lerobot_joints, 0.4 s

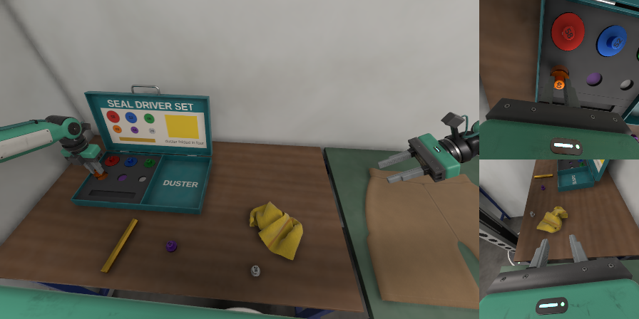R joints 75 77 -83 98 -39 73 -87, 516 -352 260, -8 82 -57, 100 9 0, 40. L joints 81 66 -105 71 94 -67 5, 593 602 69, 0 0 -100, 1 -100 0, 19. Torso joints 712. Base. Head 5 47. Camera 134 7 683, 68 6 -73, 9 -100 0
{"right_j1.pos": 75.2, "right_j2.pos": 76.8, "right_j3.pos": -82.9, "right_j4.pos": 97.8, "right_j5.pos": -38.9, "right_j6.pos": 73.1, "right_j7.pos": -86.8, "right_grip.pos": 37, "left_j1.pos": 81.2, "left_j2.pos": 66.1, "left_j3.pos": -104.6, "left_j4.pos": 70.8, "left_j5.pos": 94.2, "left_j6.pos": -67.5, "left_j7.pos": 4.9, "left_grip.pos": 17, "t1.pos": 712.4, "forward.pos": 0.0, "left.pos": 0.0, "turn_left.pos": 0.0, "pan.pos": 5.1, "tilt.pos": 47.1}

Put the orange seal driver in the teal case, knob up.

{"right_j1.pos": 75.2, "right_j2.pos": 76.8, "right_j3.pos": -82.9, "right_j4.pos": 97.8, "right_j5.pos": -38.9, "right_j6.pos": 73.1, "right_j7.pos": -86.8, "right_grip.pos": 37, "left_j1.pos": 79.0, "left_j2.pos": 65.1, "left_j3.pos": -104.4, "left_j4.pos": 69.2, "left_j5.pos": 94.4, "left_j6.pos": -65.5, "left_j7.pos": 4.4, "left_grip.pos": 0, "t1.pos": 712.4, "forward.pos": -0.1, "left.pos": 0.1, "turn_left.pos": 0.0, "pan.pos": 5.2, "tilt.pos": 47.1}
